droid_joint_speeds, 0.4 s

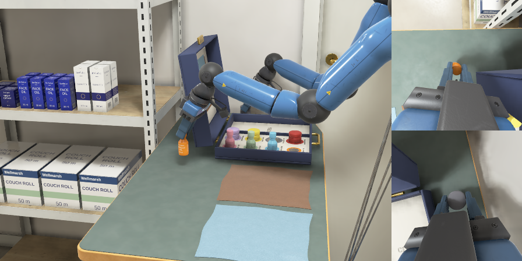R joints 32 15 89 14 -78 -28, 570 -463 52, 50 -4 -87, -7 -100 0, 43. L joints -13 32 76 0 -82 1, 702 76 118, 44 -9 -89, -21 -98 0, 22. Torso joints 717. Base. Camera 310 1544 661, 22 -92 -33, -97 -23 -2

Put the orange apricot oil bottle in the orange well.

[0.00, 0.00, 0.00, 0.00, 0.00, 0.00, 0.57, -0.03, -0.35, 0.74, 0.05, -0.39, -0.10, 0.79, 0.000, 0.000, 0.000, 0.000]
